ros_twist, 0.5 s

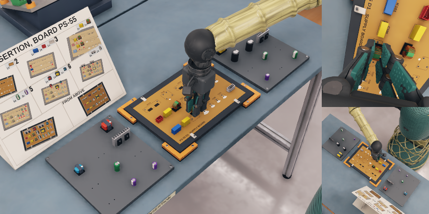R 630 16 65, 0 -1 -100, 100 10 0, 14. Camera -69 724 1102, 53 -44 -72, -63 -77 0

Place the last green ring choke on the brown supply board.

twist: {linear: {x: 0.000, y: 0.002, z: -0.016}, angular: {x: -0.01, y: 0.00, z: -0.01}}
gripper: {position: 0.000}
